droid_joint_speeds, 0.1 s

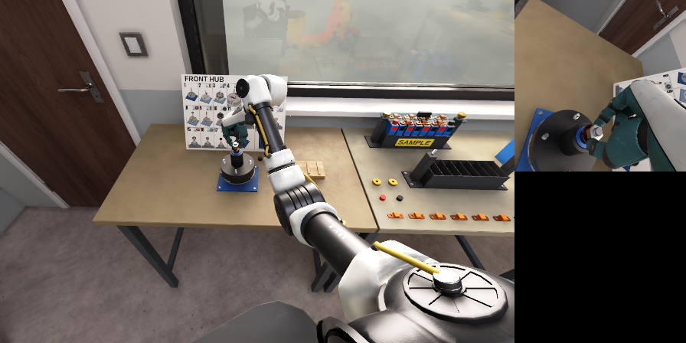R joints 48 11 78 36 -97 -37, 614 -240 173, 0 0 -100, 71 70 0, 6, tips 15 32 124, 15 61 126, 6 44 68, -10 40 60, -21 39 55. Torso joints 400. Base. Head -27 46. Camera 70 -41 653, 61 -31 -73, -45 -89 0

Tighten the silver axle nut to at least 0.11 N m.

[-0.30, -0.47, 0.45, -1.61, 0.28, 1.70, 1.00, 0.000, 0.000, 0.000, 0.000, 0.000, 0.000, 0.000, 0.000, 0.000, 0.000, 0.000, 0.000, 0.000, 0.000, 0.000, 0.000, 0.000, 0.000, 0.00, 0.00, 0.00]
